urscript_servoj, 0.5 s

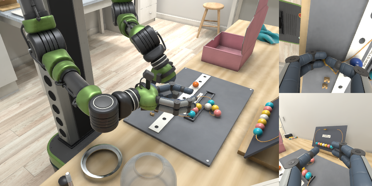R joints 14 8 78 90 -90 -4, 634 -135 150, 81 59 0, 59 -81 0, 30, tips 0 -24 146, 12 23 147, -12 23 147. L joints -38 6 93 -29 -71 -132, 486 -27 2, 0 1 -100, 99 13 0, 0, tips 0 8 129, 12 -6 130, -12 -10 131. Torso joints 648. Base. Camera 824 -615 523, -49 65 -59, 80 60 0
servoj([0.2440, 0.1345, 1.3654, 1.5685, -1.5739, -0.0690]) # right
rq_move(194) # right
set_thumb([0.000, -0.024, 0.146]) # right
set_index([0.012, 0.023, 0.147]) # right
set_middle([-0.012, 0.023, 0.147]) # right
servoj([-0.6560, 0.1071, 1.6162, -0.5077, -1.2316, -2.3103]) # left
rq_move(255) # left
set_thumb([0.000, 0.008, 0.129]) # left
set_index([0.012, -0.006, 0.130]) # left
set_middle([-0.012, -0.010, 0.131]) # left
set_torso([0.648])
set_base([0.000, 0.000, 0.0000])

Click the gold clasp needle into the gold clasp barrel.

rq_move(195) # right
set_thumb([0.000, -0.024, 0.145]) # right
servoj([-0.6043, 0.0831, 1.6453, -0.3196, -1.1029, -2.6358]) # left
set_thumb([0.000, 0.007, 0.128]) # left
set_middle([-0.012, -0.006, 0.129]) # left
set_base([0.000, 0.000, -0.0002])
